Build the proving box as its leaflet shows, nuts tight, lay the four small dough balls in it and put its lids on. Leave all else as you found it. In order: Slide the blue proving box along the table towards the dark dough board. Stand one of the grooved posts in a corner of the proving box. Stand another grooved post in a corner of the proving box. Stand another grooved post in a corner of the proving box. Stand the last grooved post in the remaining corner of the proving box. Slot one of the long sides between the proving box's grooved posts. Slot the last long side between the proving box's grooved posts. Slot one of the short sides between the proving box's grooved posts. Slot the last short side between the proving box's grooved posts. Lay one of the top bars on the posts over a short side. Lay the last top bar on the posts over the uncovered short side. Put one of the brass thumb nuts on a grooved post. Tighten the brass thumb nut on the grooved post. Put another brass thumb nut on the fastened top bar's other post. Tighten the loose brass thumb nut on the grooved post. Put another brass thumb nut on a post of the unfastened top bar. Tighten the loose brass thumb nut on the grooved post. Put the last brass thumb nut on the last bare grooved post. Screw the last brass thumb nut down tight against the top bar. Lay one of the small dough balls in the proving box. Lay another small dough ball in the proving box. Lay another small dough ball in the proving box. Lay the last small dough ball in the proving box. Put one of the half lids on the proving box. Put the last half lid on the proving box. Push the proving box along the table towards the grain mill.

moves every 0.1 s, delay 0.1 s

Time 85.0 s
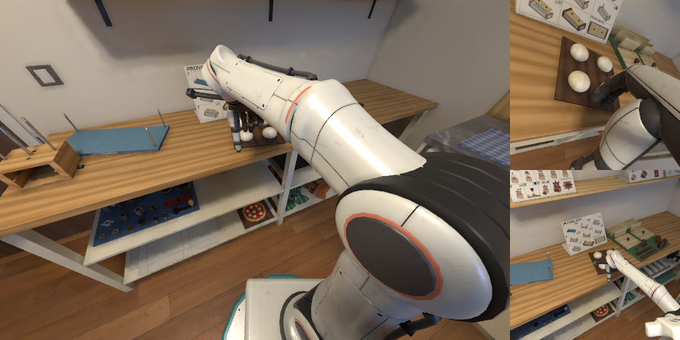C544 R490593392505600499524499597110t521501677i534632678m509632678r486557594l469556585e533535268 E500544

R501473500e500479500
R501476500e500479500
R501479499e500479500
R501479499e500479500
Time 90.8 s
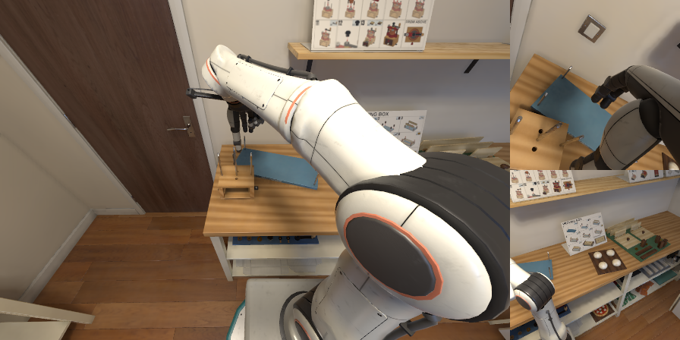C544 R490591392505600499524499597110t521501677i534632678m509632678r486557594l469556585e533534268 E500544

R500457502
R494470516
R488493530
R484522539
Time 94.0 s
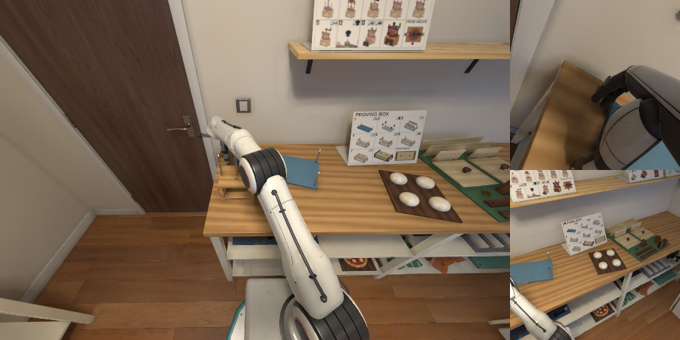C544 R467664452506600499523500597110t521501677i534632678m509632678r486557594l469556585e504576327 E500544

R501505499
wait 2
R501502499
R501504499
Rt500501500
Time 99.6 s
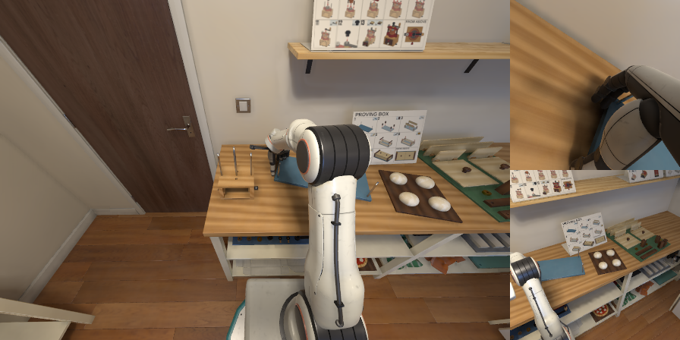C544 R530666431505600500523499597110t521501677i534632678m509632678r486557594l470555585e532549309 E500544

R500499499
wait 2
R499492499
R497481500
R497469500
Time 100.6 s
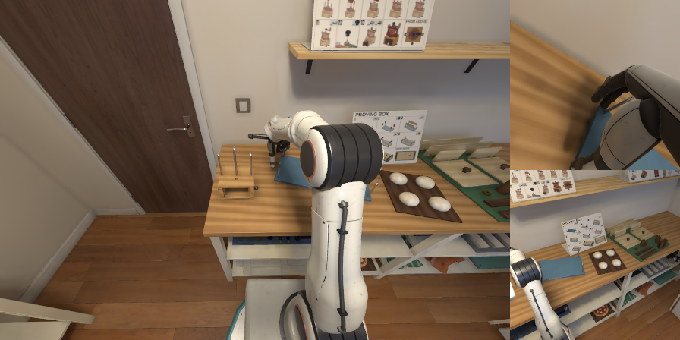C544 R528649432505600500523499597110t521501677i534632678m509632678r486557594l470555585e532545303 E500544

R501454491
R514461481500501500500
R534476471499504500500
R550488466499505501500t500506500i500494500m500494500
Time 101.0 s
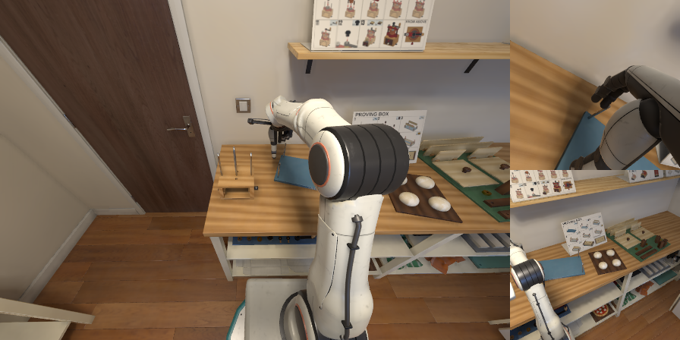C544 R530631427506600500523498597110t522501677i534632678m509632678r486557594l470556585e534540294 E500544

R557495466500506501500t500511500i500488500m500489500
R560499466500507500500t500512500i500488500m500488500
R560499466499507500500t500511500i500488500m500488500
R558499468499506500500t500510500i500488500m500488500
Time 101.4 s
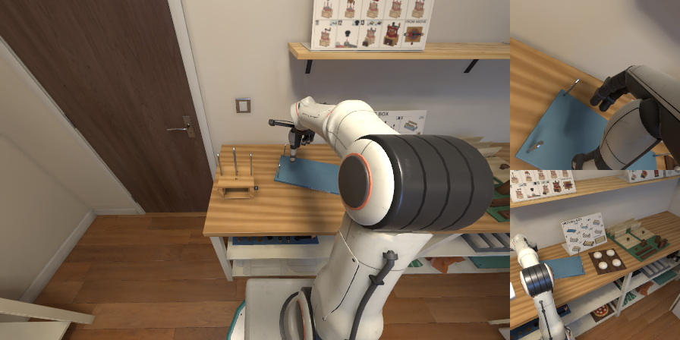C544 R552628413504600501532498595090t522511677i534621678m509622678r486557594l470556585e538536280 E500544

R559499468499506500500t500510500i500488500m500488500
R558499467499507500500t500509500i500488500m500487500
R559499467500507499500t500509500i500495500m500494500
R558499467500506499500t500509500i500495500m500495500
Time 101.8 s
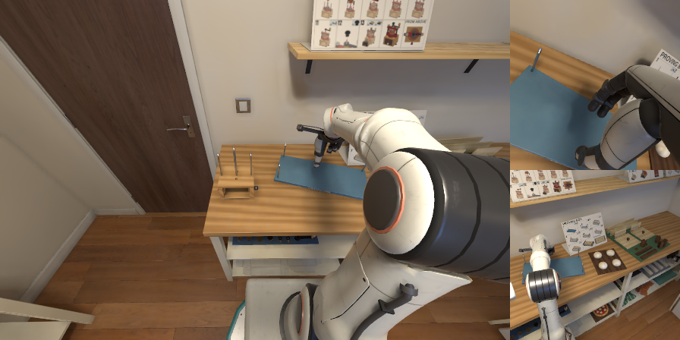C544 R577627399503600500541499591062t522523677i534606678m509606678r486557594l470556585e540534270 E500544

R558499467499506500500t500506499i500495499m500495499r499500499l500500499
R559498468499507500500t499500500i500498500m500498500r499500500l501500500
R559499467500507499500t500502500i500499500m500498500
R558499468500506499500t501513498i499494499m500494498r500500497l500500498
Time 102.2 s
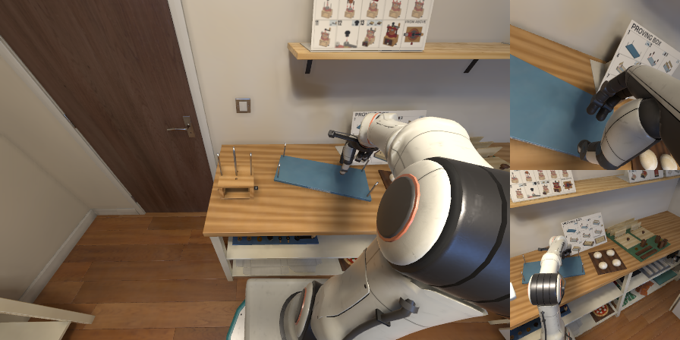C544 R602627385502600500549499587048t522531676i534600678m509600678r486557593l470556584e541534266 E500544

R558499468499506499500t500502500i500501500m500501500r501500500l500500501
R558499468499507499500i500502500r500500501l500500501
R559499467500507499500
R559499467500507499500
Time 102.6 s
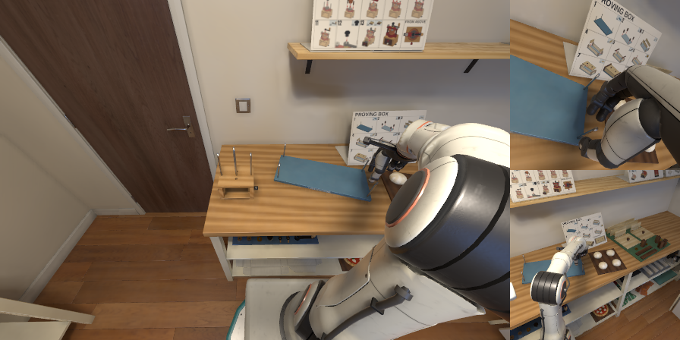C544 R626626371501600501557498582045t522534676i533600678m509600678r486557593l470555585e544534267 E500544

R558499468499507499500t500499500
R558500468499507499500
R557500468500506500500
R554499470500506499500
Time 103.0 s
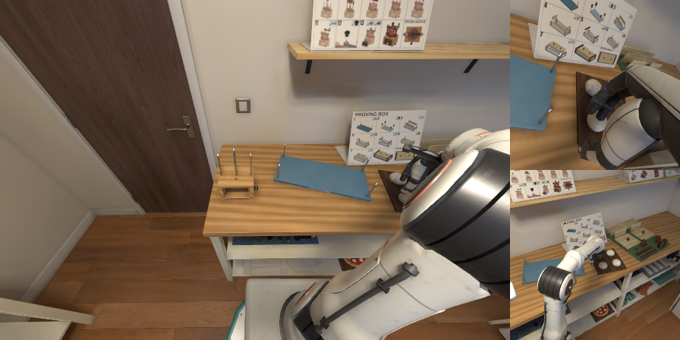C544 R651626356501600501564499576048t521532676i533601678m509601678r486557594l470556585e551535270 E500544

R546499474500505499500
R535499480500504499500
R524499486500503499500
R511499493499502499500
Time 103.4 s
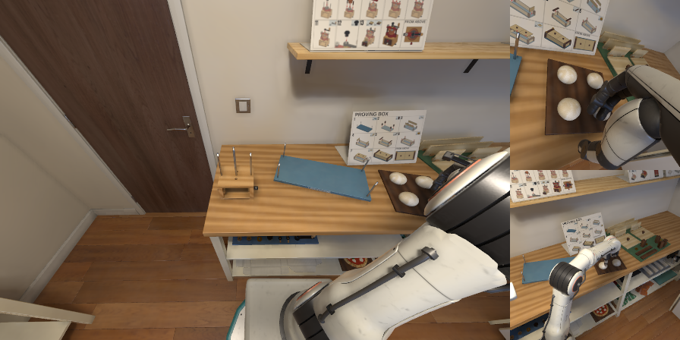C544 R671626345500600502570499572048t521532676i533601678m509601678r486557594l470556585e561538272 E500544

R503499498
hold
hold
hold
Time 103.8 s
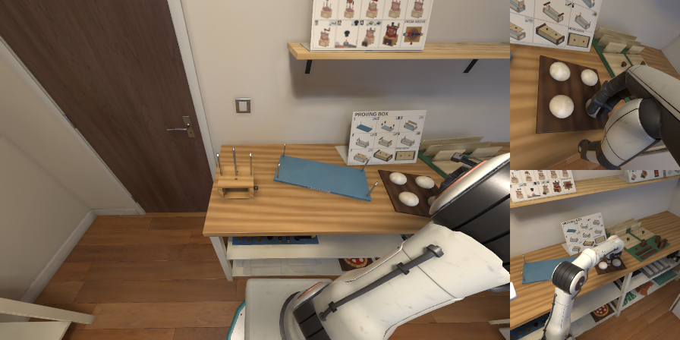C544 R675626343501600501571499571048t521532676i533601678m509601678r486557594l470556585e563538272 E500544

hold
hold
R498499501
hold
hold
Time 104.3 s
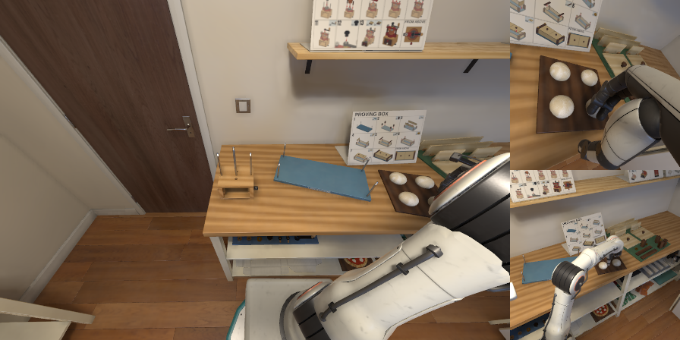C544 R674626343501600501571499571048t521532676i533601678m509601678r486557594l470556585e563538272 E500544

hold
B500498500
B500494500
B500487500
B500481500
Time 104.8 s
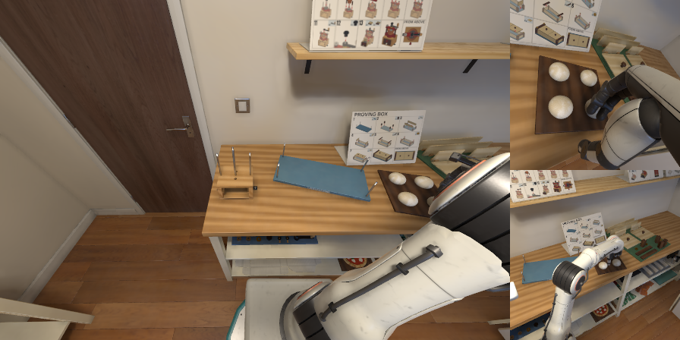C544 R674626343501600501571499570048t521532676i533601678m509601678r486557594l470556585e563538272 E500544

B501474500
B501468500
B501462500
B501457500
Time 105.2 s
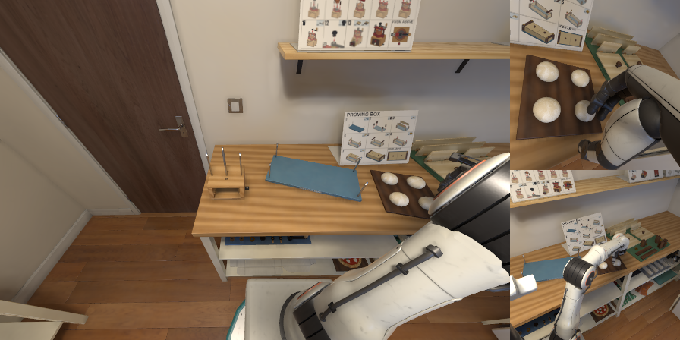C544 R674626343501600501571499570048t521532676i533601678m509601678r486557594l470556585e561538272 E500544

B501451500
B501447500
B501443500
B501439500
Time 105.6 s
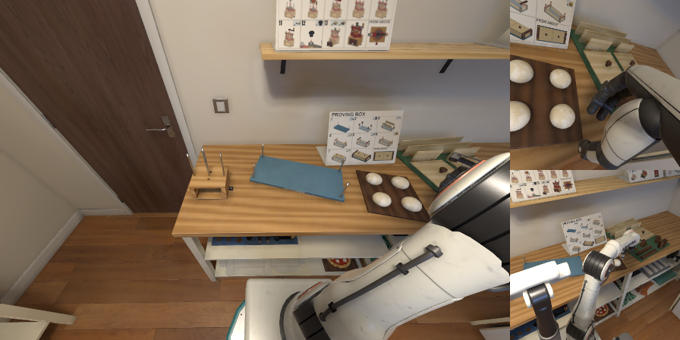C544 R674626343501600501571499570048t521532676i533601678m509601678r486557594l470556585e560538272 E500544

B501435500
B501432500
B501430500
B501429500
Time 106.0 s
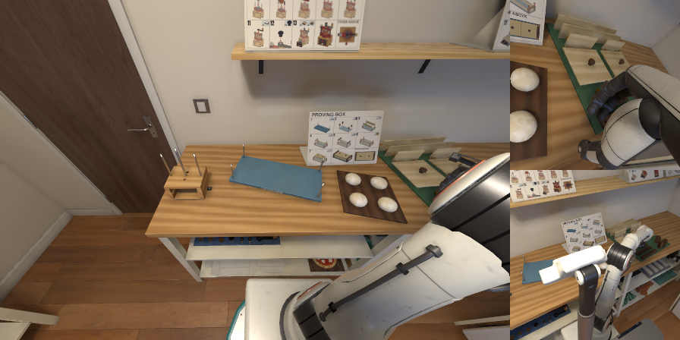C544 R674626343501600501571499570048t521532676i533601678m509601678r486557594l470556585e563538272 E500544

B501427500
B502425500
B502426500
B501428500
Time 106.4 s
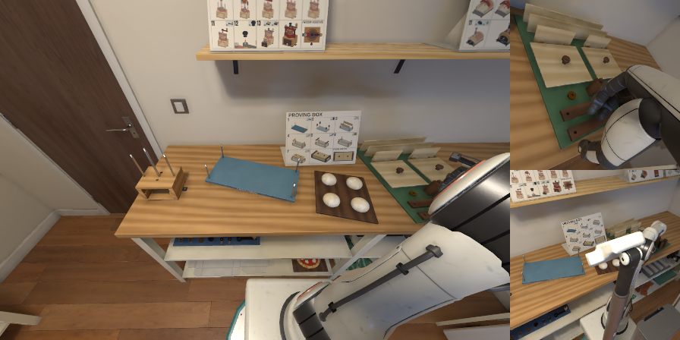C544 R674626343501600501571499571048t521532676i533601678m509601678r486557594l470556585e559538272 E500544

B501429500
B501429499
B501431499
B501436500
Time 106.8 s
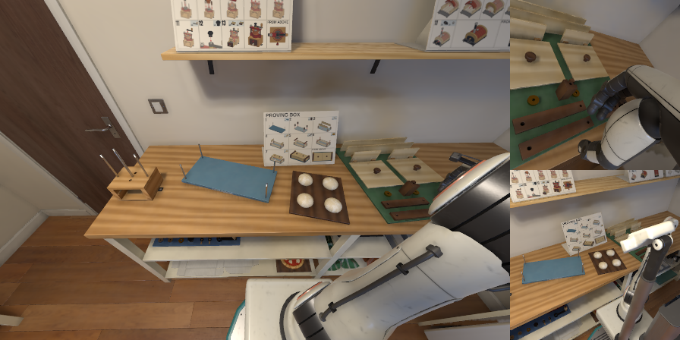C544 R674626343501600501571499571048t521532676i533601678m509601678r486557594l470556585e559538272 E500544

B502438500
B502441500
B501447500
B500450500
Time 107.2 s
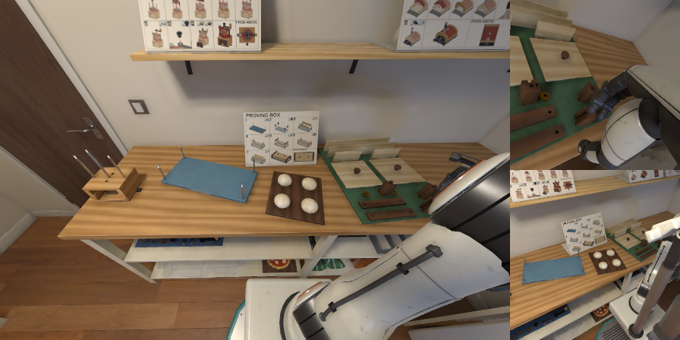C544 R674626343501600501571499571048t521532676i533601678m509601678r486557594l470556585e560538272 E500544

B500457500
B501462500
B501467500
B501473500
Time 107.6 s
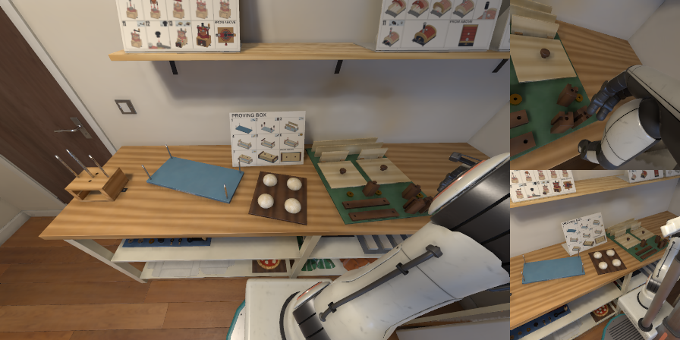C544 R674626343501600501571499571048t521532676i533601678m509601678r486557594l470556585e561538272 E500544

B500479500
B500486500
B500493500
hold
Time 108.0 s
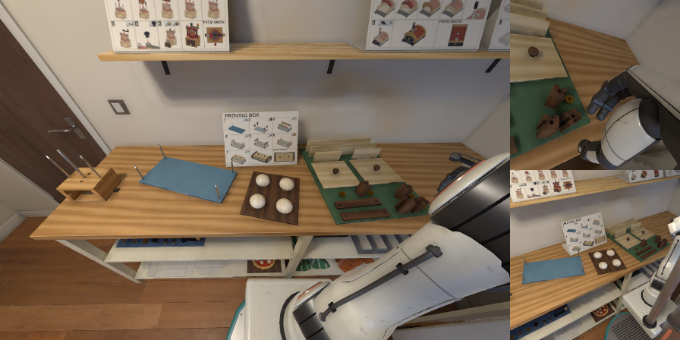C544 R674626343501600501571499571048t521532676i533601678m509601678r486557594l470556585e562538272 E500544

hold
hold
hold
R499500500
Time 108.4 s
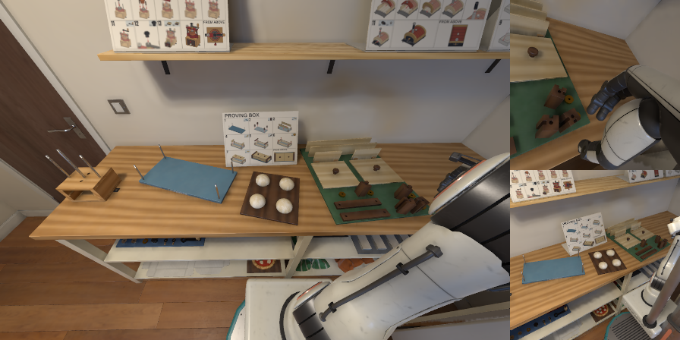C544 R674626343501600501571499571048t521532676i533601678m509601678r486557594l470556585e563538272 E500544

R497500501
hold
hold
hold
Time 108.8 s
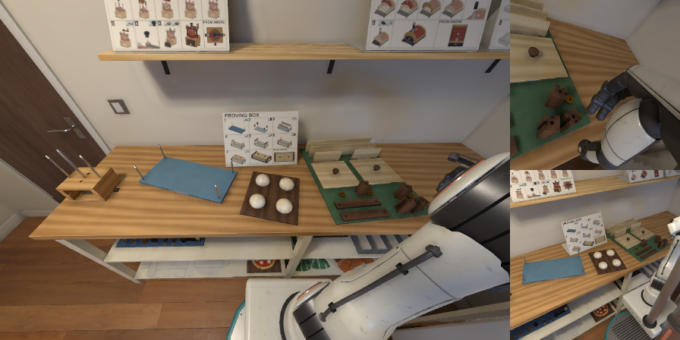C544 R674626344501600501571499571048t521532676i533601678m509601678r486557594l470556585e563538272 E500544

hold
R495502505501494499500
R490506510501487500500
R485511515500480500500
R481514519500475500500
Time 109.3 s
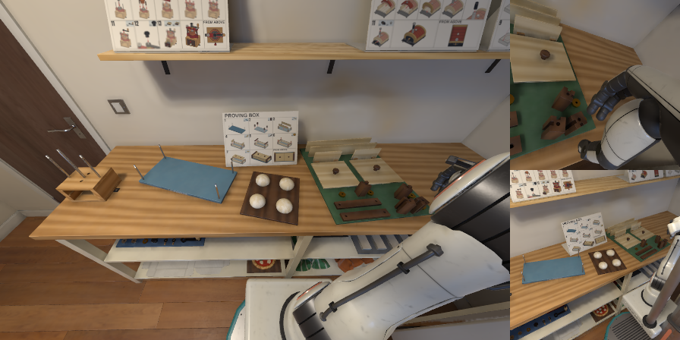C544 R671628347501600501561498579048t521532676i533601678m509601678r486557594l470556585e564538273 E500544

R480519520500473500500
R482523518501475501500
R488525511501484501500
R495522504501494501500
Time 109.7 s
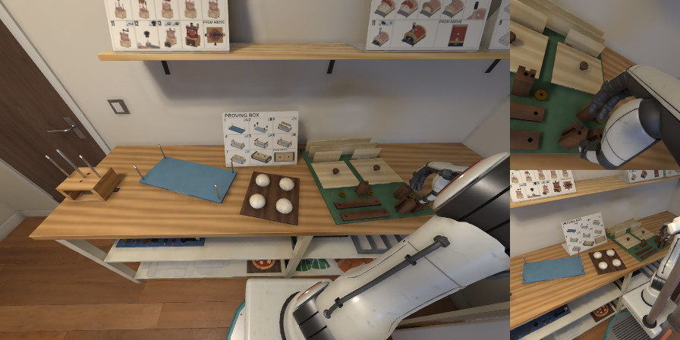C544 R664637355501600501529498596048t521532676i533601678m509601678r486557594l470556585e570541276 E500544

R498513500
hold
R499499499
hold
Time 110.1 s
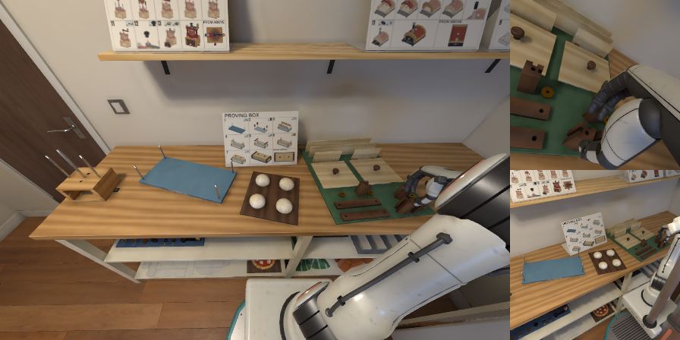C544 R664642355501600502526498596048t521532676i533601678m509601678r486557594l470556585e572543277 E500544

R499501500
R500511500
R501522500
R501525499
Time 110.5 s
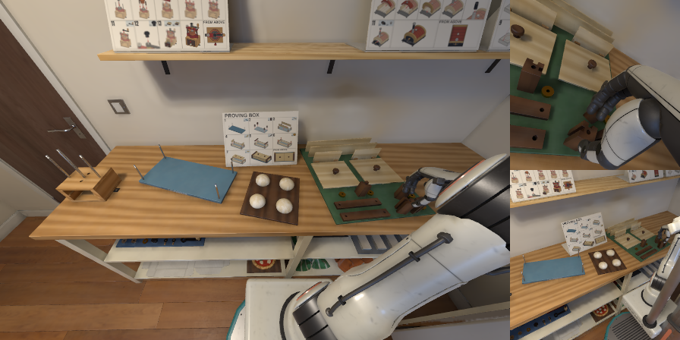C544 R664645356500600502526498596048t521532676i533601678m509601678r486557594l470556585e573543278 E500544

R500520499
R499511499
hold
hold
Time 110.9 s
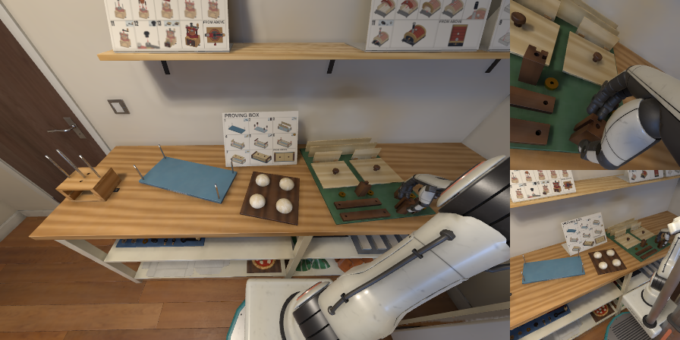C544 R664653355500600502526498596048t521532676i533601678m509601678r486557594l470556585e576545279 E500544

Rt500502500i500499500m500497500
Rt500505500i500496500m500495500
Rm500495500
Rt500504500i500496500m500495500
Rt500503500i500496500m500495500
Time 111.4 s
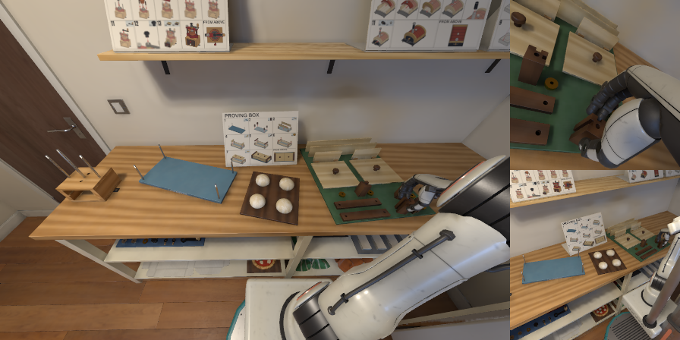C544 R664652355500600502526498596040t521536676i533598678m509597678r486557594l470556585e576545279 E500544

Rt500503500m500495500
Rt500504500i500496500m500499500
Rt500499500i500496500
Rt500501500i500501500m500498499
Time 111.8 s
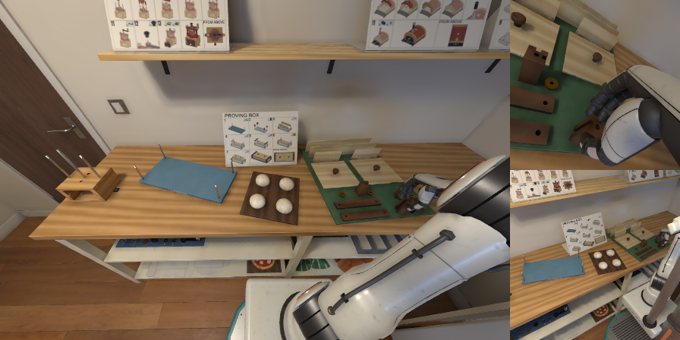C544 R664652355501600502526498596034t522538677i533594678m509593678r486557594l470556585e576545279 E500544

Rt501513497i499496499m500492497r500500498l501500498
Rt502526492i499491497m500487495r500500496l501500496
Rt503534489i498485496m499484494r500500496
Rt502532489i498485495r500500496l501501496
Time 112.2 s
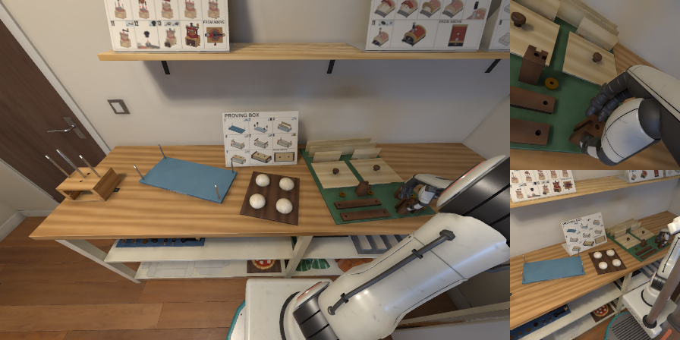C544 R664652355500600502526498596031t522540676i533593678m509592678r486557592l470556583e576545279 E500544

Ri498484495m499483493r500500496l501501496
Rr500501496
Rr500501496l500501497
Rr500501496l500501497
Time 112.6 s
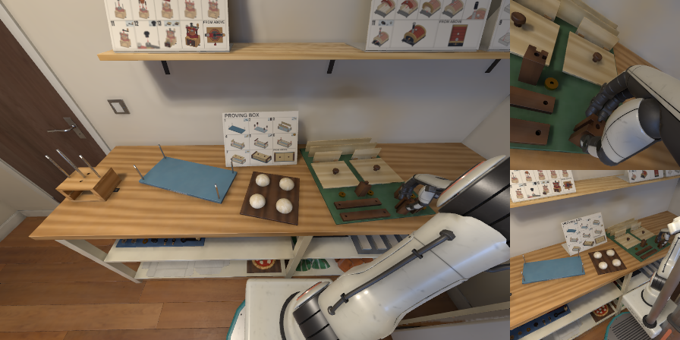C544 R664652355500600502526498596030t522541676i533593677m509592678r486557587l470557578e576545279 E500544

R499497500
R499486500r500501496l500501497
R498473500500499500500
R493459501500498500500
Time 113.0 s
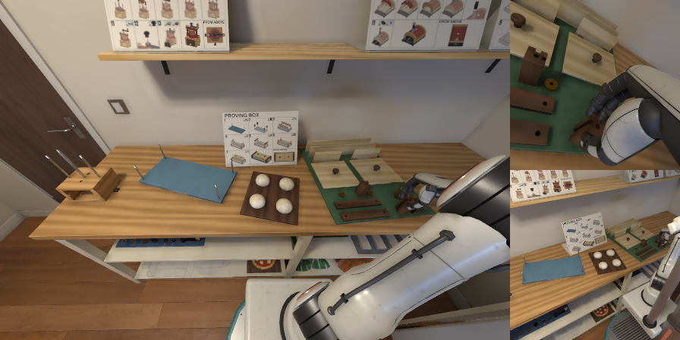C544 R664650355500600502526498596030t522541676i533593677m509592678r486558582l469558575e575544279 E500544

R484455504500497500500r499502499l500501499
R465461510500492500500
R448475515499488500500
R438487518499486500500r500502499
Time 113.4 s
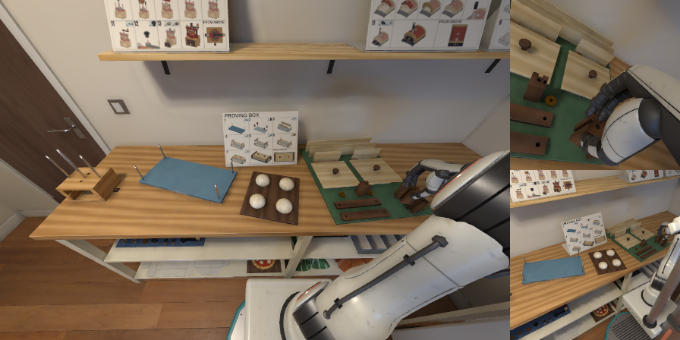C544 R657634358501600503520497598030t522541676i533593677m509592678r486560580l469559573e567540276 E500544

R436492518500485501500
R436494518500485502500
R436495519500485501500
R435495519500485501500
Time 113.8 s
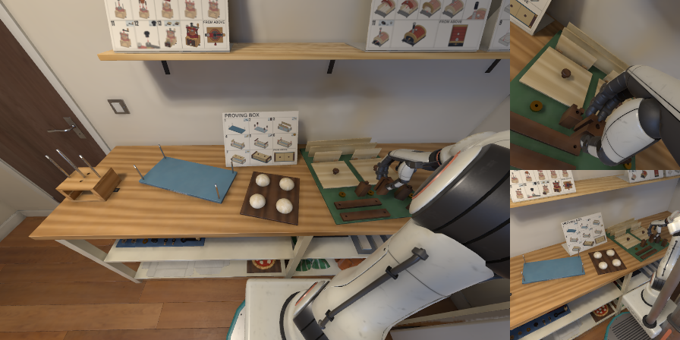C544 R631629366501600502499498600030t522541676i533593677m509592678r486561579l469560573e555536273 E500544

R434494519500485502500
R436494518500485502500
R436495519500485502500
R435495519501485501500
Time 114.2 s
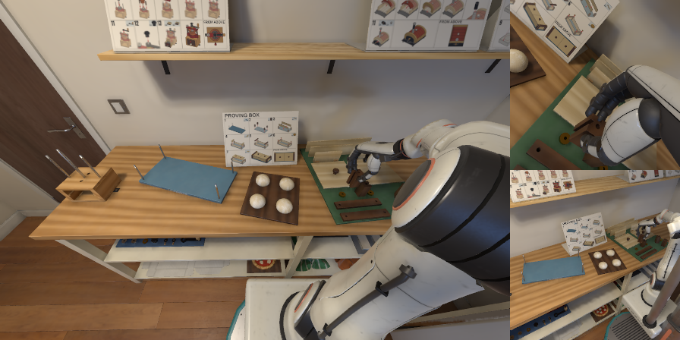C544 R604627375501600502477499597030t522541676i533593677m509592678r486561579l469560573e547534270 E500544

R437495518501485501500
R436494518500485502500
R436494519500485502500
R436494519501485502500
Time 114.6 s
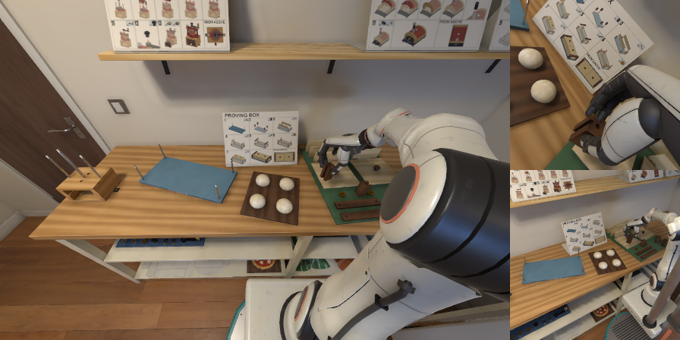C544 R576625384501600501456499590030t522541676i533593677m509592678r486561579l469560573e543534270 E500544

R435494519501485502500
R436494518501485501500
R436494519501485501500
R436495518501486502500
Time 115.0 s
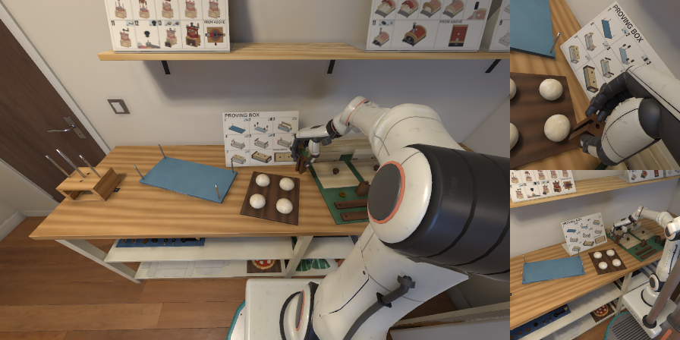C544 R549622392501600501438499578030t522541676i533593677m509592678r486561579l469560573e542534273 E500544

R435495519501485502500
R436494519501485502500
R436494519501485502500
R436494518501486502500
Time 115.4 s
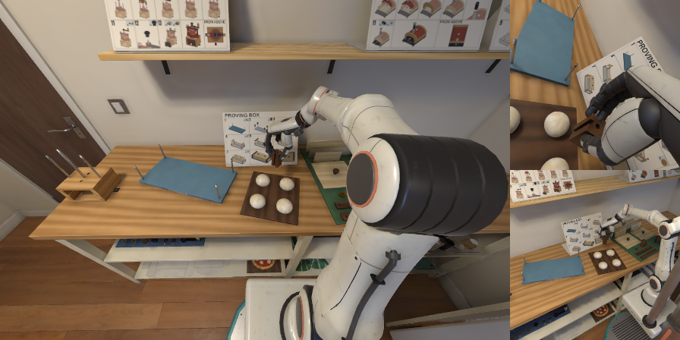C544 R522620401500600501422499563030t522541676i533593677m509592678r486561579l469560573e540536282 E500544

R436495518500486502500
R435494519501485501500
R437495519501485501500
R441498517501487502500
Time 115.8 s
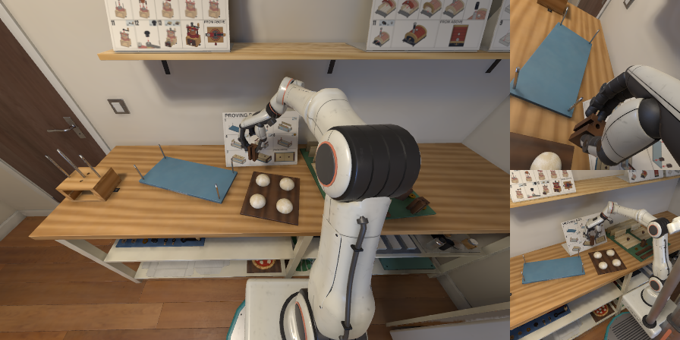C544 R495618410500600501410500544030t522541676i533593677m509592678r486561579l469560573e535541297 E500544

R449503514501488502500
R469510508501492502500
R486515504
R498511501
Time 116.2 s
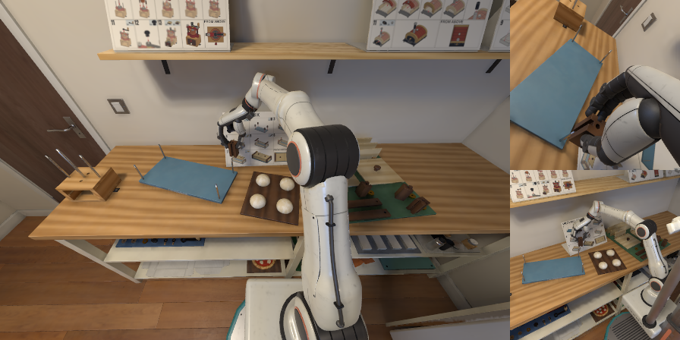C544 R474619416500600501404500528030t522541676i533593677m509592678r486561579l469560573e528549309 E500544

R500504499
hold
hold
hold
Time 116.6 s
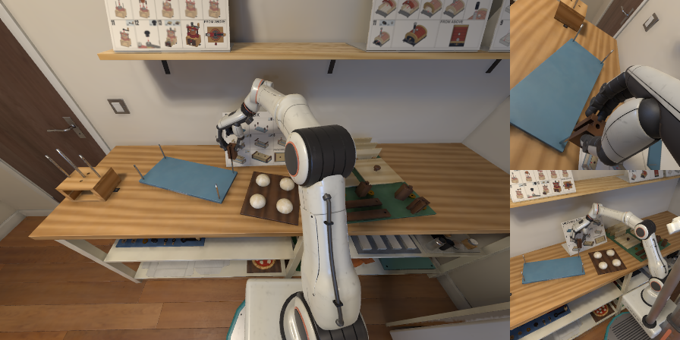C544 R473622416498600501404498528030t522541676i533593677m509592678r486561579l469560573e527550310 E500544

hold
R502498499
R504498499
hold
hold
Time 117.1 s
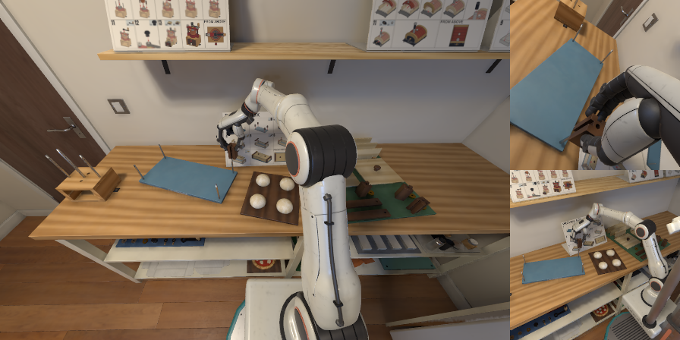C544 R474622417498600501404498528030t522541676i533593677m509592678r486561579l469560573e528550310 E500544

R500499498
R496500498500499500500
R492500498
R493500499
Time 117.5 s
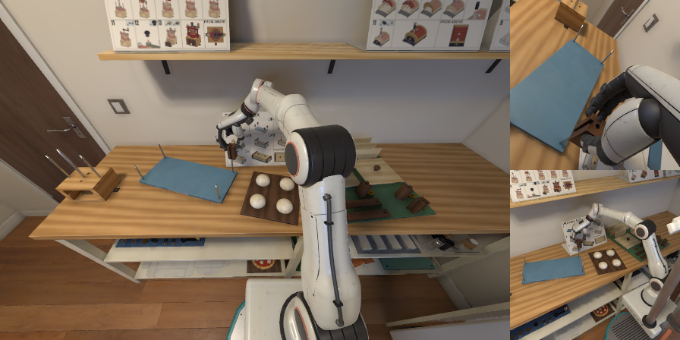C544 R473623416498600501404498527030t522541676i533593677m509592678r486561579l469560573e527550310 E500544

hold
hold
hold
R502502498500500501500
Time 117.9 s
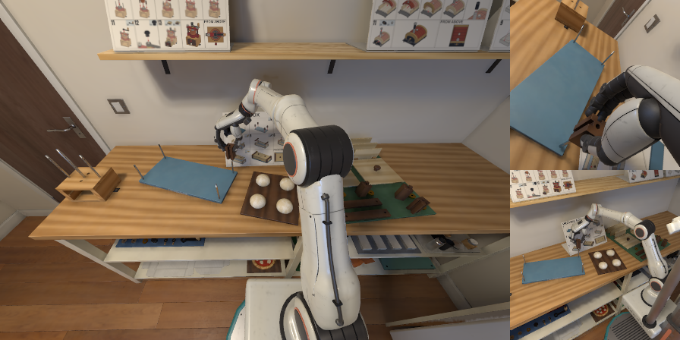C544 R471623416498600501404498527030t522541676i533593677m509592678r486561579l469560573e527550310 E500544

R503506498
R502508499
R501507499
hold
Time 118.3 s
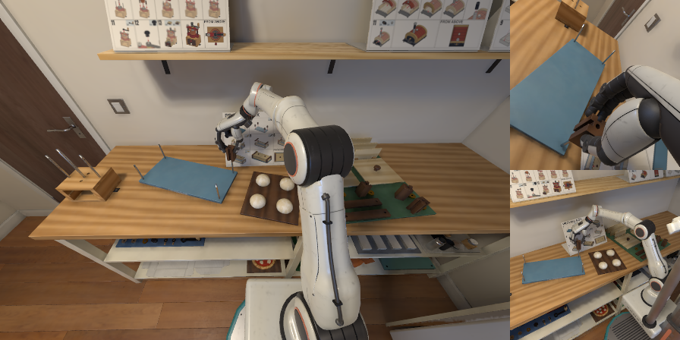C544 R471626416497600501404497527030t522541676i533593677m509592678r486561579l469560573e527550310 E500544

hold
hold
R501499499
R501501499
R501509499
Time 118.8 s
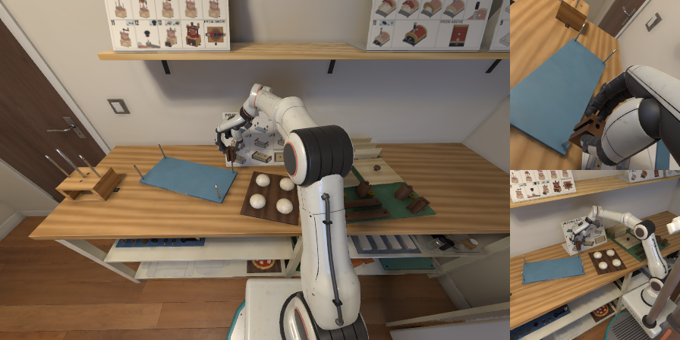C544 R471626416497600501404497527030t522541676i533593677m509592678r486561579l469560573e527550310 E500544

R501519499
R502530500
R502535500
R502535499
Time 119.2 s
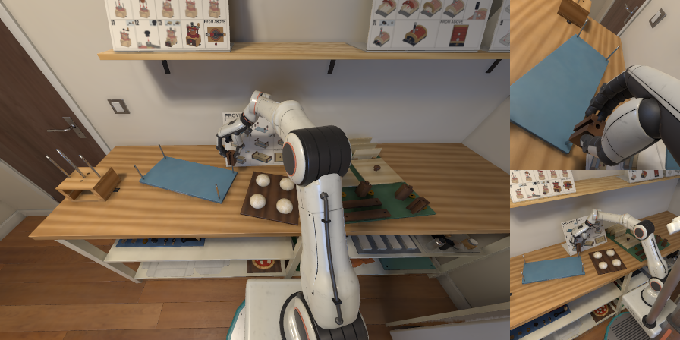C544 R471633416497600501404497527030t522541676i533593677m509592678r486561579l469560573e527551312 E500544

R502532499
R502523499t501530490
R502515499t501523493i499488497m500487495
R502507499t500508498i500496499m500495499
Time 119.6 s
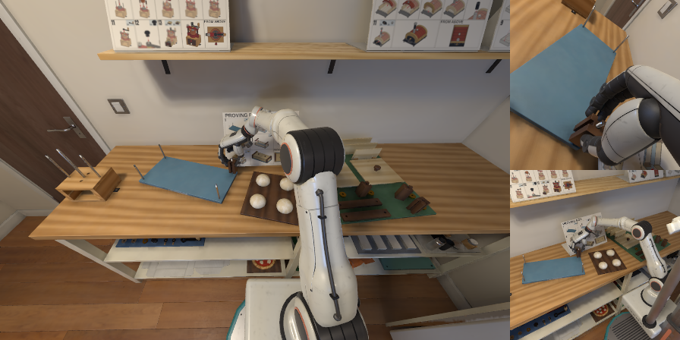C544 R472648416497600501404497527030t522541676i533593677m509592678r486561579l469560573e526554315 E500544

Rt500499500i500501500m499500500
Rt500499500i500501500m499501500
R502499499t500498500i499502500m500501500
R502499499t500498500i500502500m500502500
